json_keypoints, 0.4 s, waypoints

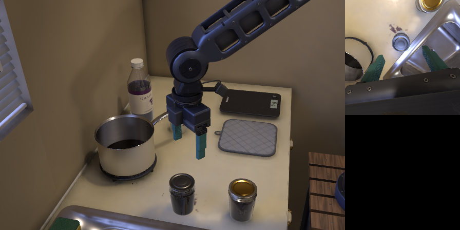R 637 134 218, 0 0 -100, -76 65 0, 84. Camera 454 865 789, 24 -80 -54, -96 -26 -4
{"arm": {"points": [637.2, 133.6, 338.1, 676.9, 99.7, 218.2, 597.8, 167.3, 218.0]}}

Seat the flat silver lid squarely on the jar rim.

{"done": true}
